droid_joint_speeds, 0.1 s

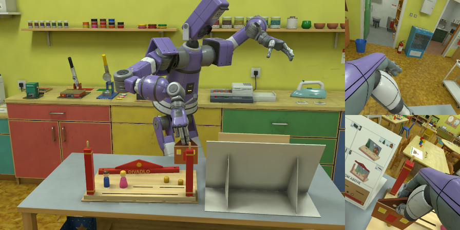R joints 73 67 -60 102 -138 67 -101, 545 -370 200, 10 13 -99, 80 -59 0, 0, tips 15 39 123, 24 53 125, 6 53 125, -10 42 56. L joints 15 121 28 135 67 -64 146, 477 245 513, 64 -40 -65, -53 -85 0, 96, tips 15 12 123, 21 -106 124, 4 -106 125, -13 -107 122. Torso joints 475. Base. Camera 1709 -1171 704, -81 51 -27, 53 85 0

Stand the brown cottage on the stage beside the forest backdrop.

[0.13, -0.16, 0.04, 0.63, -0.12, 0.78, 0.49, 1.00, 0.000, 0.000, 0.000, 0.000, 0.000, 0.000, 0.000, 0.000, 0.000, 0.000, 0.000, 0.000, 0.00, 0.00, 0.00, 0.00, 0.00, 0.00, 0.00, 0.00, 0.000, 0.000, 0.000, 0.000, 0.000, 0.000, 0.000, 0.000, 0.000, 0.000, 0.000, 0.000, 0.000, 0.000, 0.000, 0.00]
